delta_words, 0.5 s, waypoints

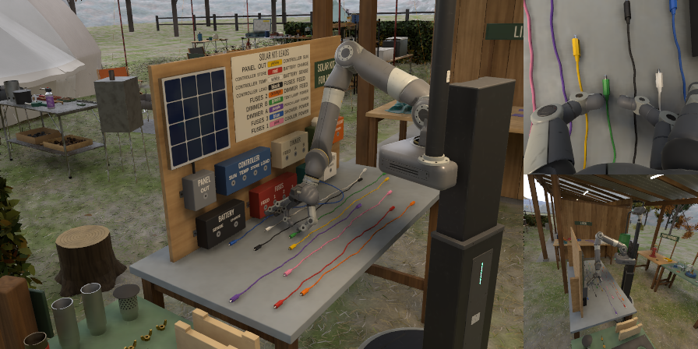R 92 818 1698, -36 90 -24, -71 -10 69, 21, tips 0 -23 158, 30 125 157, 0 21 160, -30 125 157. Base. Camera 851, -1 33 94, 100 4 0

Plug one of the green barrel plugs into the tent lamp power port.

R left 1 down 25 near 4 cw 4 close 5t500503499i500499500m500499500r500501499 B500500500
